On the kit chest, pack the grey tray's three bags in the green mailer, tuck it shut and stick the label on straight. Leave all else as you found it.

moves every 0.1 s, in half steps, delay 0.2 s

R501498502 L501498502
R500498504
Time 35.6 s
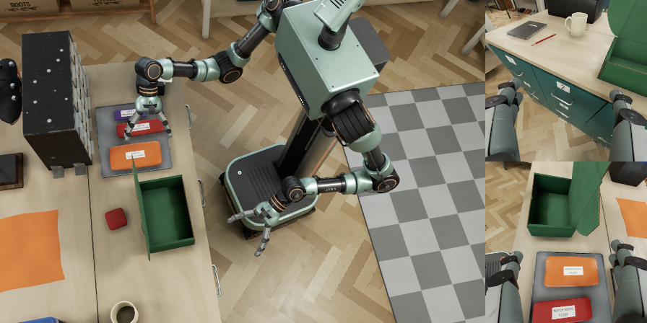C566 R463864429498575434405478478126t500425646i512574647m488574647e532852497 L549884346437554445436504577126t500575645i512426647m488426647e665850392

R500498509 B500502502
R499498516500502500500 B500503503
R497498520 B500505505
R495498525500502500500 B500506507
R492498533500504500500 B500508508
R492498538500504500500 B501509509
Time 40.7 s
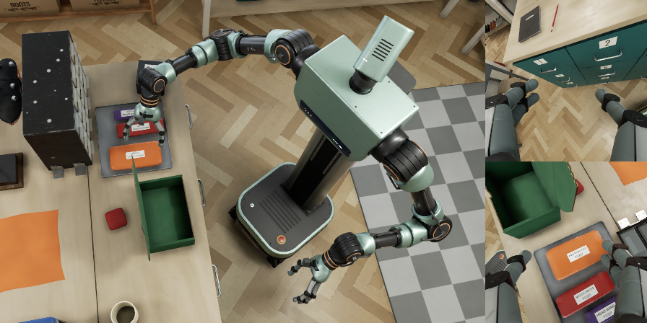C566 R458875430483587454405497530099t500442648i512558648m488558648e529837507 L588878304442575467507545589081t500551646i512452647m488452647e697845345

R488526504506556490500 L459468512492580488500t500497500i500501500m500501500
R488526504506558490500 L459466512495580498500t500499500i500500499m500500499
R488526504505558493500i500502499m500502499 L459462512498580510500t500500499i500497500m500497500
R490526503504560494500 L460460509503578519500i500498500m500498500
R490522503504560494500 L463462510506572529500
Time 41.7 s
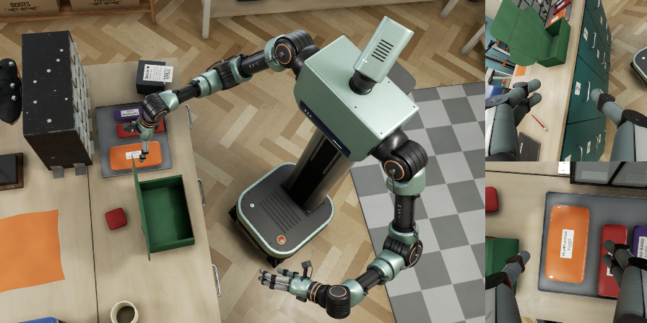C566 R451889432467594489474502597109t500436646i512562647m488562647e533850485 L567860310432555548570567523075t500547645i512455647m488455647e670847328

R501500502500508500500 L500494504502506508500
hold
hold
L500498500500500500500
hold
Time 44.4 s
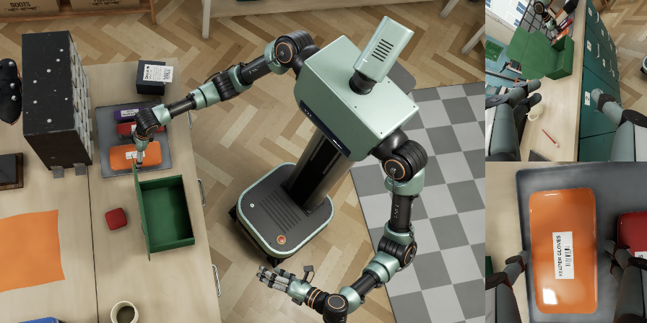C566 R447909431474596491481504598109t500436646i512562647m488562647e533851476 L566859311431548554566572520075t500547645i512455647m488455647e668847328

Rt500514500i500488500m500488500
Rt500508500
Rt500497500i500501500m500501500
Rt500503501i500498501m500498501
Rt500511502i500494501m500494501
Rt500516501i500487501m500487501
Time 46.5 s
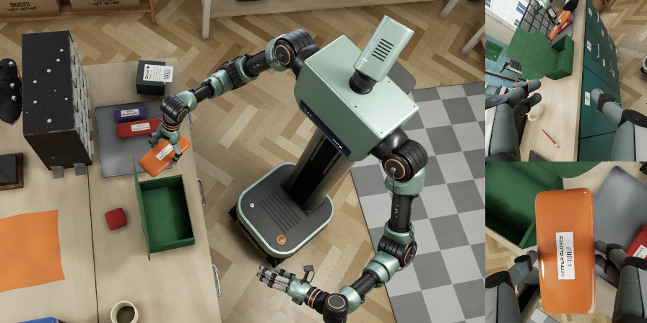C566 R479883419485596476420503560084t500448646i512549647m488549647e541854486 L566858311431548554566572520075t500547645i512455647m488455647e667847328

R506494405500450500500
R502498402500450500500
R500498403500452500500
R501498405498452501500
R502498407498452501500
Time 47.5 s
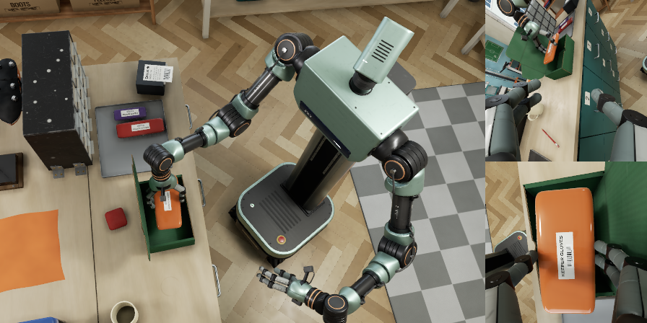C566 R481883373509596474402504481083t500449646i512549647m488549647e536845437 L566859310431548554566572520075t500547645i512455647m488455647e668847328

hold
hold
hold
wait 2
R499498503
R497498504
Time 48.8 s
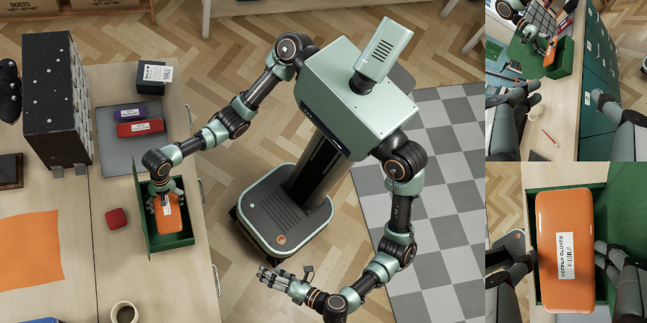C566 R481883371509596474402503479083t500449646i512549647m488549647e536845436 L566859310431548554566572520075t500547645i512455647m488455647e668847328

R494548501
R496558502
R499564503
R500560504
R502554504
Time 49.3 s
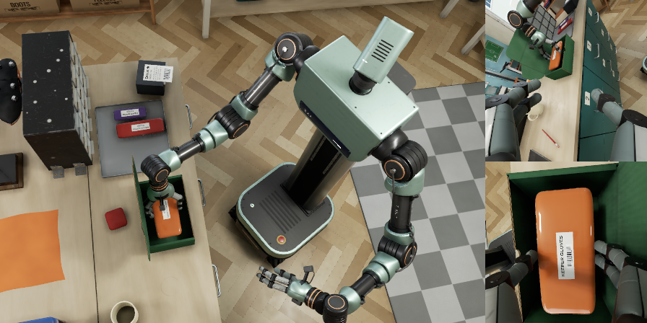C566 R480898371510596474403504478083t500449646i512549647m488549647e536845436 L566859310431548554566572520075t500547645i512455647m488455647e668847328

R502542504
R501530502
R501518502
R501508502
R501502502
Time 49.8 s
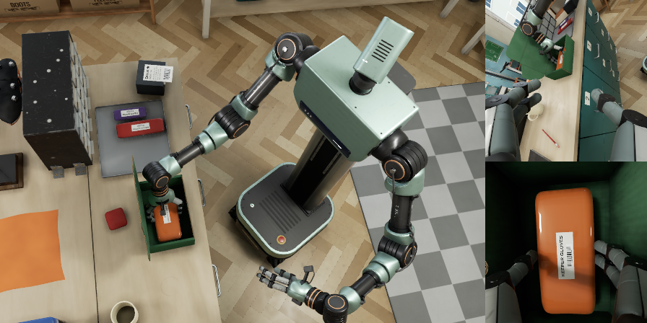C566 R480909371510596474403504478083t500449646i512549647m488549647e536845436 L566859310431548554566572520075t500547645i512455647m488455647e668847328

hold
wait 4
R504496503
hold
hold
hold
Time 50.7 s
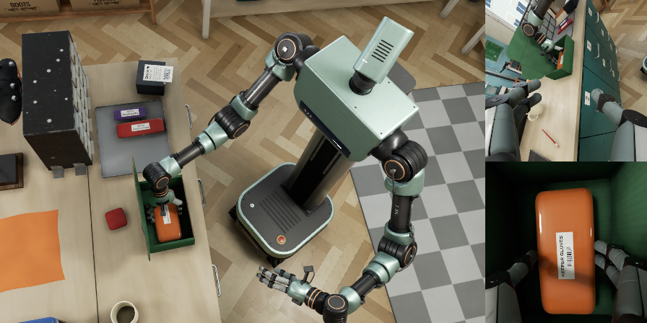C566 R480909371510596474403504478083t500449646i512549647m488549647e536845436 L566859310431548554566572520075t500547645i512455647m488455647e668847328

Rt500507500i500495500m500495500
Rt500501500i500500501m500500501
Rt500498500i500502500m500502500
Rt500497500i500502500m500502500
Rt500497500i500503500m500503500
Rt500493500i500507500m500507500
Rt500490500i500509500m500509500
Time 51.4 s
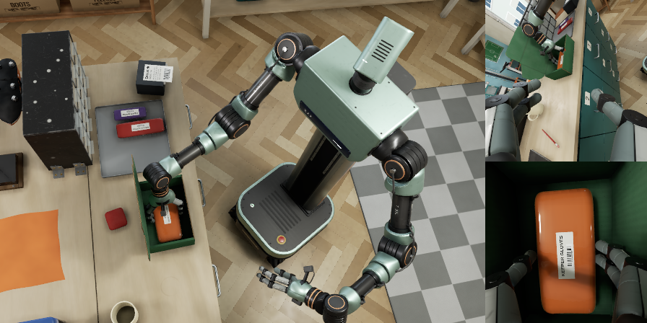C566 R480909371510596474403504478090t500445646i512552647m488552647e536845436 L566859310431548554566572520075t500547645i512455647m488455647e668847328

Rt500494499
Ri500504499
Rm500501499
hold
hold
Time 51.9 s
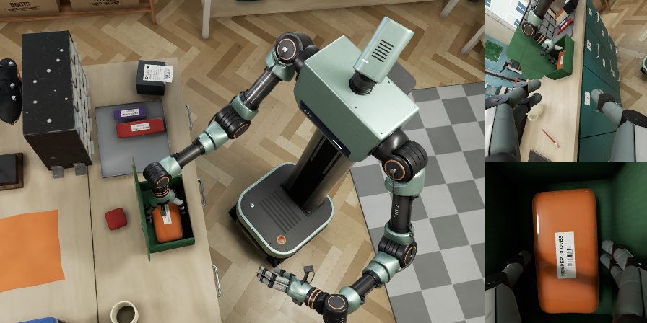C566 R480909371510596474403504478106t500438645i512561647m488561647e536845436 L566859310431548554566572520075t500547645i512455647m488455647e668847328

R502494504
R502484504
R501470502
R501452502
R502440508500502500500
R505432518500506500500
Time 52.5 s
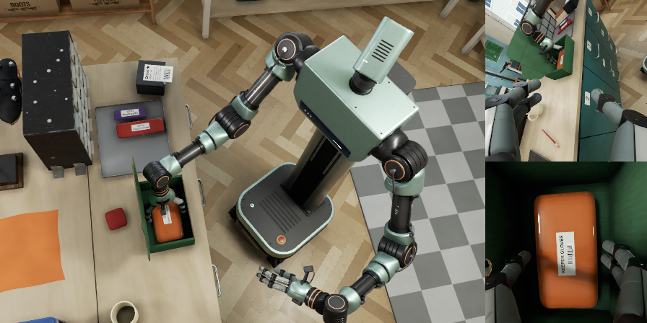C566 R480905371510596474403504478107t500437645i512561646m488561646e537845437 L566859310431548554566572520075t500547645i512455647m488455647e668847328

R509438536500514500500
R512446554500522500500
R516462575500532500500
R518476592499540503500
R520486602498544501500
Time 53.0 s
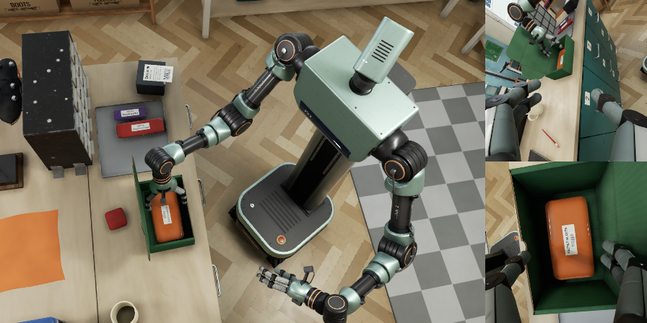C566 R482889380505596472400503491107t500437645i512561646m488561646e541852446 L566859310431548554566572520075t500547645i512455647m488455647e668847328

R521488608498548501500
R516490606499548503500
R508492604498548501500
R494496599498548501500
R479500596498548501500
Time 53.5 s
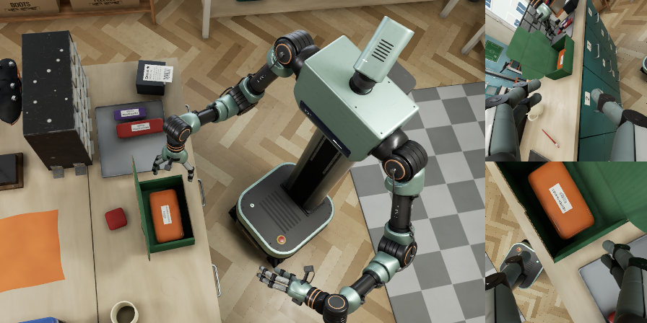C566 R486885407491596472406501534107t500437645i512561646m488561646e546859477 L566858311431548554566572520075t500547645i512455647m488455647e668847328

R462504593498548501500
R447506590499548503500
R439508587499548503500
R437510584499548503500
R436510586499548503500
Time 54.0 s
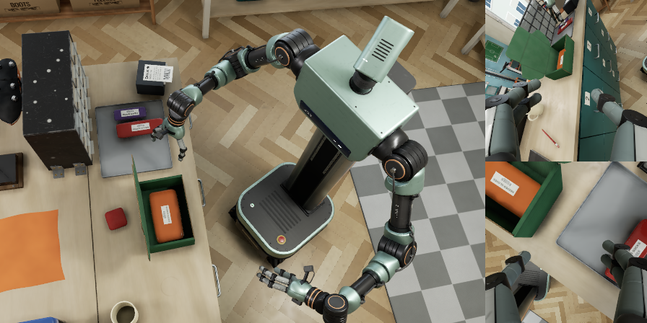C566 R477886433477595478430500572107t500437645i512561646m488561646e540846506 L566858311431548554566572520075t500547645i512455647m488455647e667847328

R437510584499548503500
R443508578499544503500
R452506565499536503500
R466504549499528503500
R477502534501520502500
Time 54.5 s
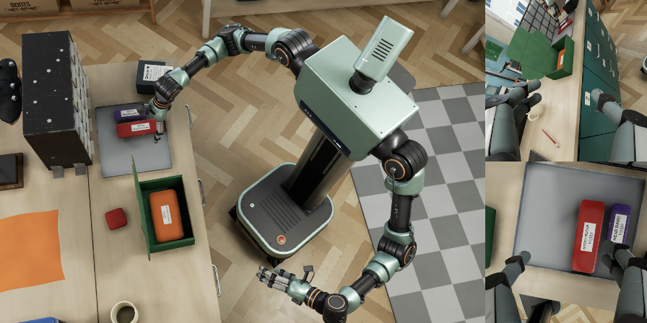C566 R459889455469594489467500594107t500437645i512561646m488561646e535834517 L566858311431548554566572520075t500547645i512455647m488455647e667847328

R489500519500510500500
R496498506
hold
hold
hold
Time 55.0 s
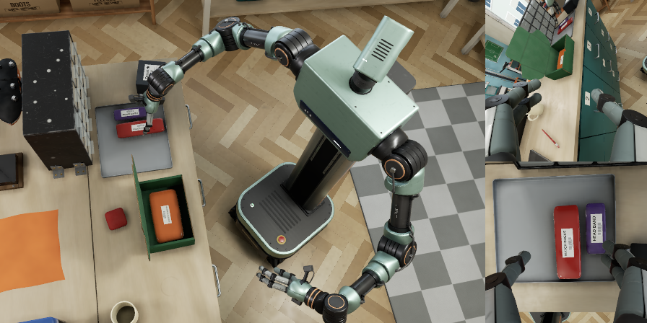C566 R454890461467594492479500598107t500437645i512561646m488561646e534832518 L566858311431548554566572520075t500547645i512455647m488455647e667847328

hold
hold
R504498498
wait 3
R496508500502500495500t500509500i500491500m500491500
R488520499503500489500t500513500i500487500m500487500
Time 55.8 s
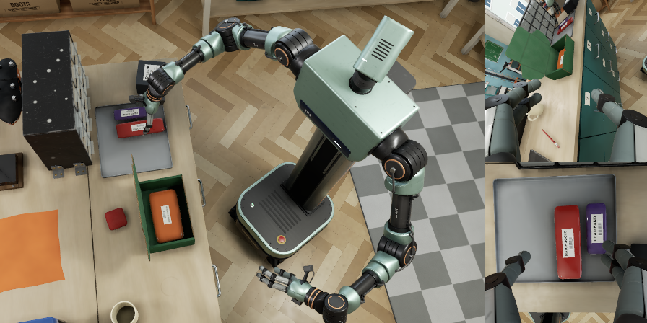C566 R455890461467594492479500598107t500437645i512561646m488561646e534832518 L566858311431548554566572520075t500547645i512455647m488455647e667847328

R481530498504502487500i500487500m500487500
R479534497504500487500t500506500i500489500m500489500
R487528497502500490500t500504500i500495500m500494500
R497518499502500495500t500505500i500496500m500496500
R501512502t500497500
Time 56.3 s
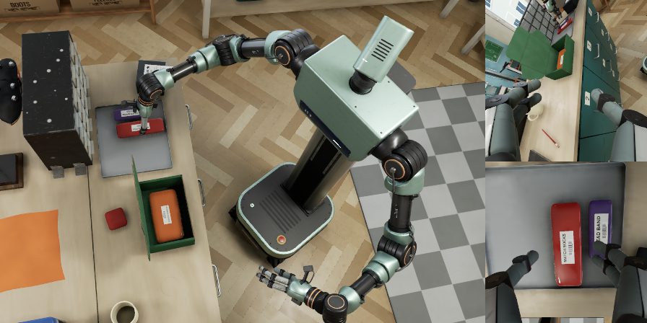C566 R450898460478597495479500598077t500451645i512545646m488545646e532841505 L566859311431548554566572520075t500547645i512455647m488455647e667847328

R501508502t500500501i500494500m500495500
R500506500t500502500i500499500m500499500
R500508500t500504500i500498500m500498500
R500510500t500509500i500495500m500495500
R500510500t500501500i500500501m500501500
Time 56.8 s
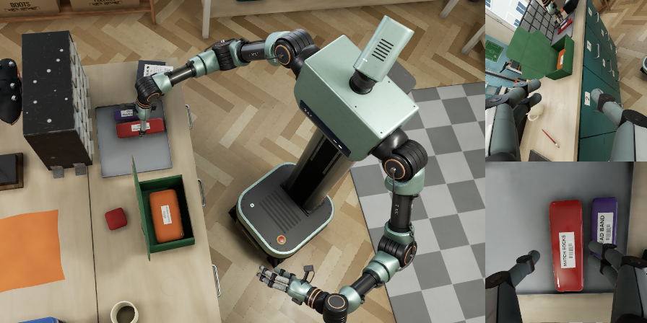C566 R450901460479598496479499598071t500453645i512541646m488541646e532842502 L566858311431548554566572520075t500547645i512455647m488455647e667847328

R503508501t500501500i500502500m500503500
R503508501
R501512502i500502500m500502500
R501516502
R500520500i500501500
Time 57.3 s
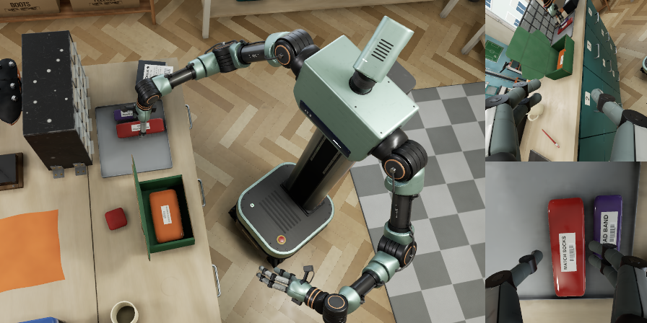C566 R450905460479598496479499598069t500456646i512542647m488542646e532843501 L566858311431548554566572520075t500547645i512455647m488455647e667847328

R500522500
R500518500
R501510502
R501504502
hold
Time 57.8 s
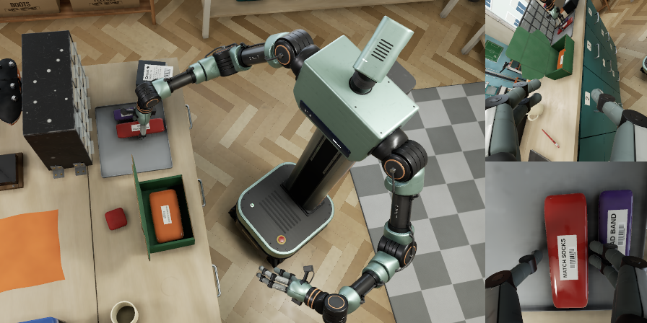C566 R449910460479598496479500598070t500456646i512543647m488543646e533845498 L566859311431548554566572520075t500547645i512455647m488455647e667847328

hold
Rt500504500i500496500m500496500
Rt500507500i500494500m500494500
Rt500504500i500497500m500496500
Rt500509498i500493499m500492499
Rt500514498i500489499m500488499
Rt500514498i500489499
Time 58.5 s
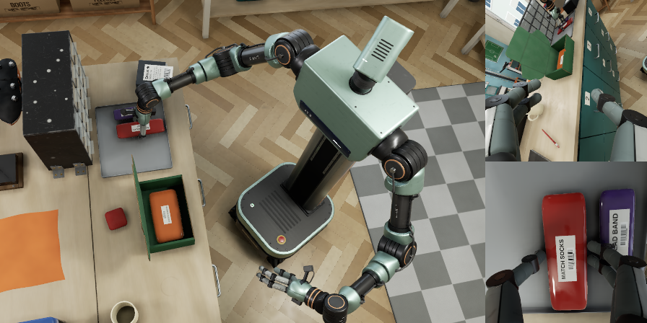C566 R449910460479598496479499598059t500462645i512538646m488538646e533845498 L566859311431548554566572520075t500547645i512455647m488455647e667847328

R503496501t500515497i500488498m500487498
R503490501i500488498
R503484501
R505476497500498500500
R509468491500494500500
R515460481500488500500
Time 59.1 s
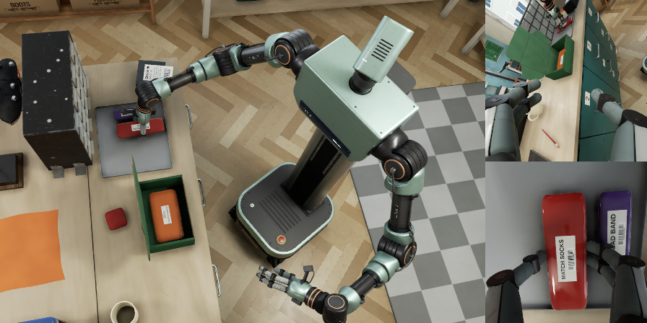C566 R449908460479598496478500598058t500462645i512537646m488537646e533844499 L566858311431548554566572520075t500547645i512455647m488455647e667847328

R524456468500482500500
R535456451500472500500
R545458439499464498500
R550462430499460498500
R551464424500458500500
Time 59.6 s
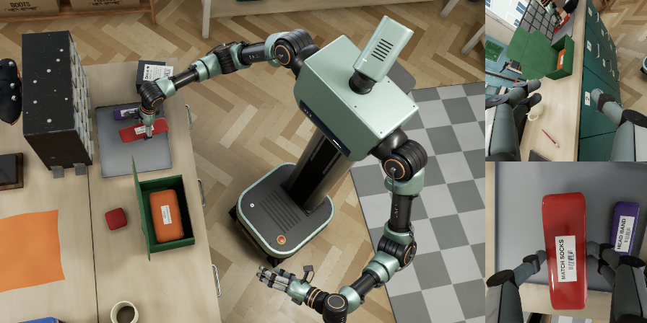C566 R457897449480598491458500591058t500462645i512537646m488537646e534845500 L566858311431548554566572520075t500547645i512455647m488455647e667847328

R554464421500454500500
R553464424500454500500
R554464421499454498500
R551466420499456498500
R545470416500456500500
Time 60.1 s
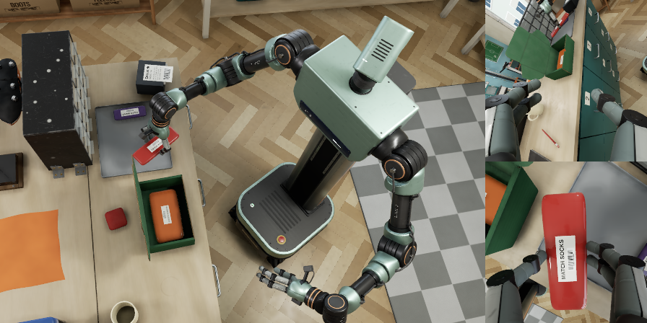C566 R471888427486598484425500566058t500462645i512537646m488537646e537852488 L566858311431548554566572520075t500547645i512455647m488455647e667847328

R536476417500456500500
R528484409499456498500
R520490407500456500500
R512494404500454500500
R508498402500454500500
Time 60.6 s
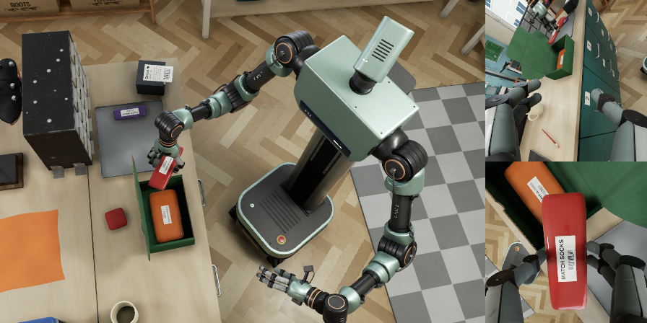C566 R480882403494598480404500529058t500462645i512537646m488537646e540856462 L566859311431548554566572520075t500547645i512455647m488455647e667847328

R506500402498456501500
R506500410498458501500
R505498426500466500500
R503498440500472500500
R501498459498480501500
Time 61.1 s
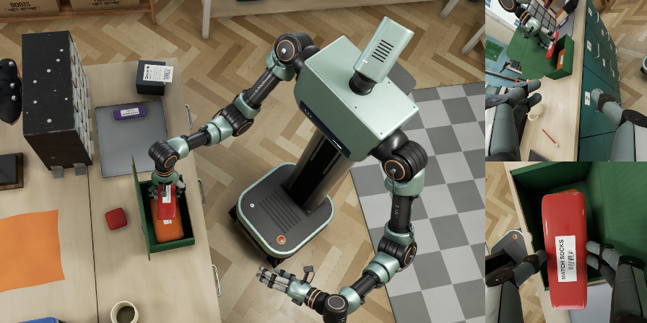C566 R481883377503598479401501490058t500462645i512537646m488537646e539848438 L566859310431548554566572520075t500547645i512455647m488455647e668847328

R502496474498486501500
R502498490
hold
hold
hold
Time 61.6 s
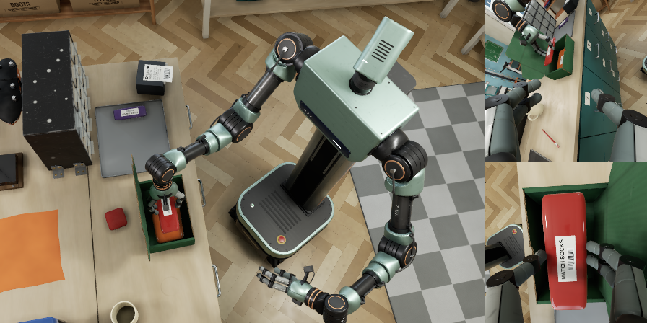C566 R482883370505598479402500478058t500462645i512537646m488537646e538844432 L566859310431548554566572520075t500547645i512455647m488455647e668847328

hold
hold
R500498504
R498498505
hold
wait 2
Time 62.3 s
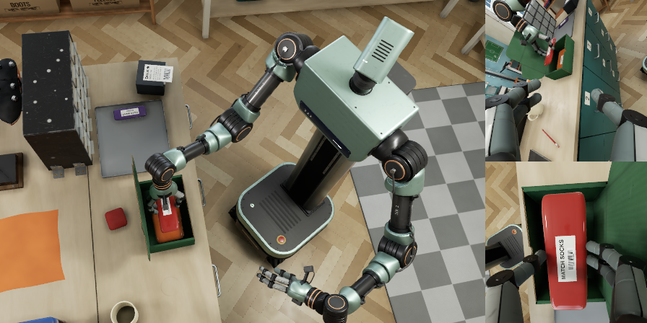C566 R481883370505598479402500479058t500462645i512537646m488537646e538844433 L566859310431548554566572520075t500547645i512455647m488455647e668847328

R499508503
R498522501
R496540500
R496554500
R496560502
R499564503
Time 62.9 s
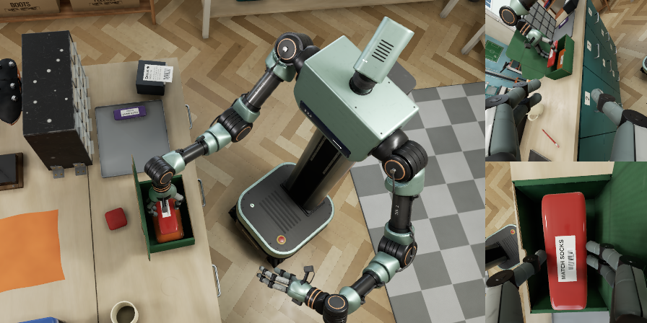C566 R480891370505598479402500479058t500462645i512537646m488537646e538844433 L566859310431548554566572520075t500547645i512455647m488455647e668847328

R501552502
R501538502
R501522502
R502512504
hold
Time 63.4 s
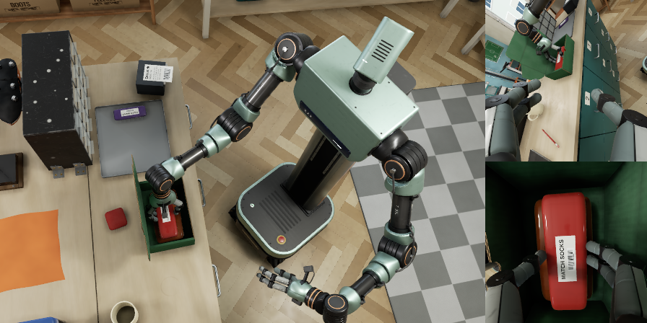C566 R480905370505598479402500479058t500462645i512537646m488537646e538844434 L566859310431548554566572520075t500547645i512455647m488455647e668847328

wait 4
R501496502
hold
hold
hold
Rt500508499i500494499m500494499
Rt500501500i500499500m500499500
Rt500499500i500501500m500501500
Rt500497500i500503500m500503500
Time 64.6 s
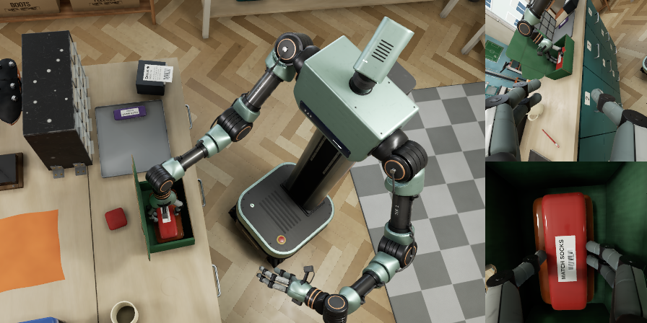C566 R480905370505598479402500479059t500462645i512538646m488538646e538845434 L566859310431548554566572520075t500547645i512455647m488455647e668847328

Rt500497500i500504500m500504500
Rt500494500i500506500m500506500
hold
hold
hold
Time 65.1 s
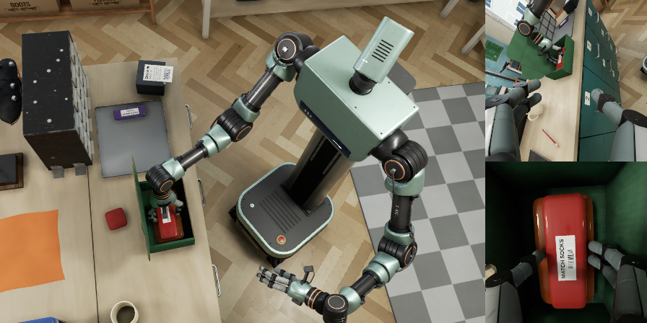C566 R480905370505598479402500479070t500456645i512543647m488543646e538845434 L566859310431548554566572520075t500547645i512455647m488455647e668847328

hold
R501494502
R501484502
R502470504
R503456505
R505448515498504501500
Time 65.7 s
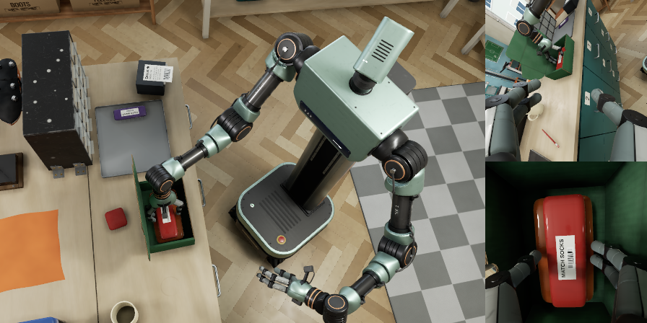C566 R480903370505598479402500479073t500454645i512545647m488545646e538845434 L566859310431548554566572520075t500547645i512455647m488455647e668847328

R508444529498510501500
R514452549500516500500
R518460567498522501500
R522474583498530501500
R524482596498534501500
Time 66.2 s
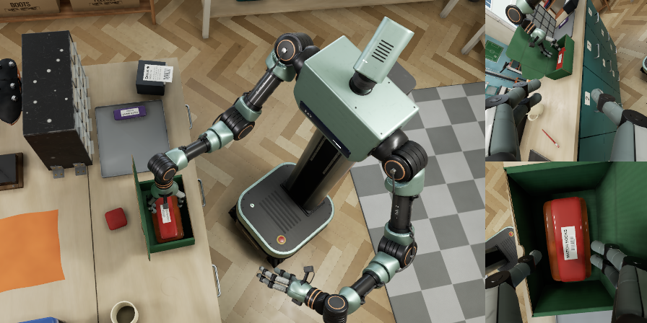C566 R482890377502597478401499488074t500454645i512545647m488545646e542851441 L566859310431548554566572520075t500547645i512455647m488455647e668847328

R526488604496536502500
R527490605496538502500
R520492602497538499500
R510494598497538499500
R494496595496538502500
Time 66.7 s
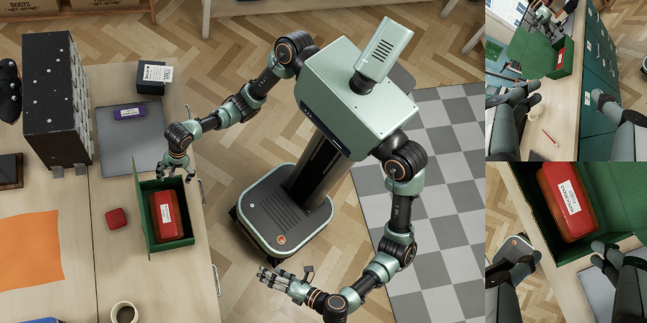C566 R489886404492597476402497522074t500454645i512545647m488545646e549860469 L566858311431548554566572520075t500547645i512455647m488455647e668847328

R477498591496538502500
R460502588498538501500
R445504586498540501500
R438506581496538502500
R434506581496538502500
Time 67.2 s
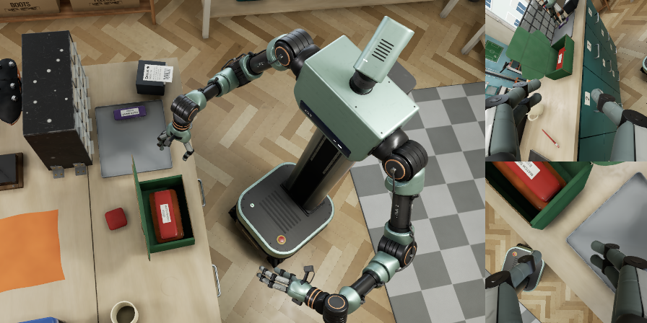C566 R483886429482596478416497555074t500454645i512545647m488545646e542849502 L566858311431548554566572520075t500547645i512455647m488455647e667847328

R434506581496538502500
R435506580496538502500
R435506580497538504500
R436506582497538504500
R435506580497538504500
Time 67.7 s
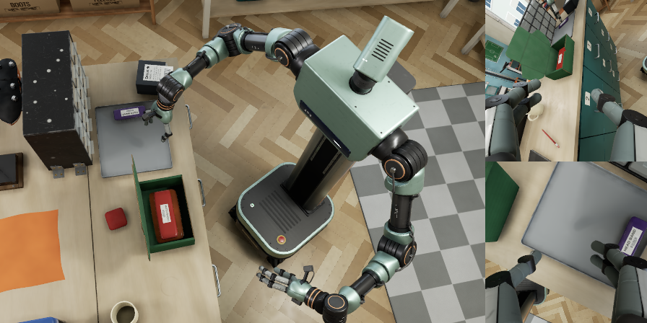C566 R464888451474595483442498581074t500454645i512545647m488545646e535832518 L566858311431548554566572520075t500547645i512455647m488455647e667847328

R435506580498538501500
R441504570498534501500
R452504560499528503500
R465502545499522503500
R478500531499516503500
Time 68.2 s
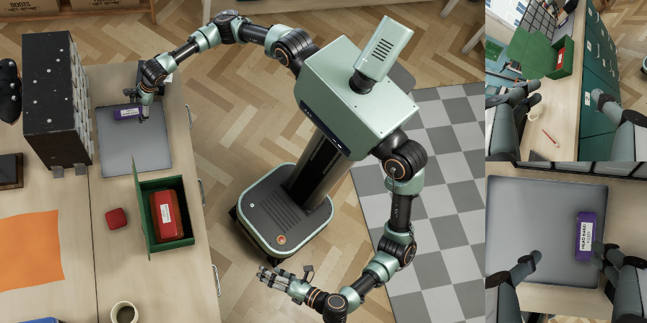C566 R447890471468594491472500596074t500454645i512545647m488545646e531825521 L566858311431548554566572520075t500547645i512455647m488455647e667847328

R490498516499508503500
R497498508
hold
hold
hold
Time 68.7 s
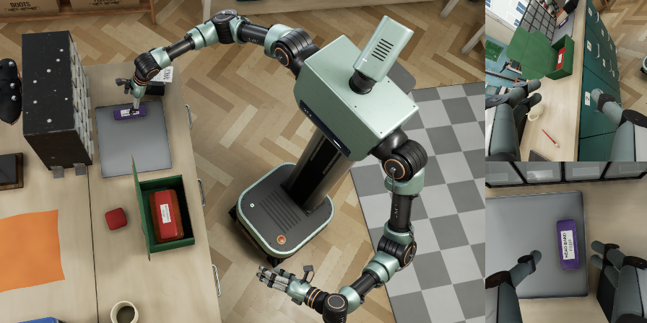C566 R442891478466594494482500598074t500454645i512545647m488545646e530825520 L566858311431548554566572520075t500547645i512455647m488455647e667847328

hold
R504498498
hold
R504496498
hold
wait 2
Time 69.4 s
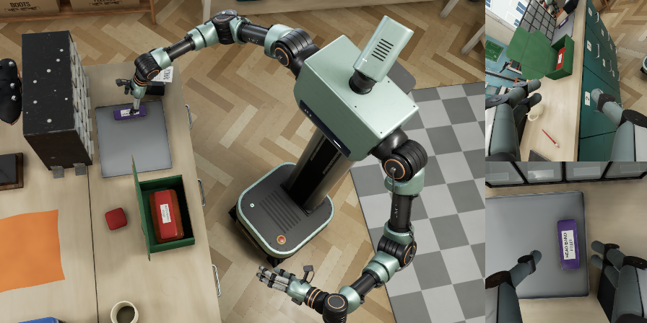C566 R442890477466594494482500598074t500454645i512545647m488545646e530825520 L566858311431548554566572520075t500547645i512455647m488455647e667847328

R501504502501500497500t500506500i500495500m500495500
R499510503502498495500
R498518501501498493500i500495500m500495500
R496524500503496492500t500504500i500495500m500495500
R494530501503496489500i500498500m500498500
R494532501503496489500t500508500i500495500m500494500
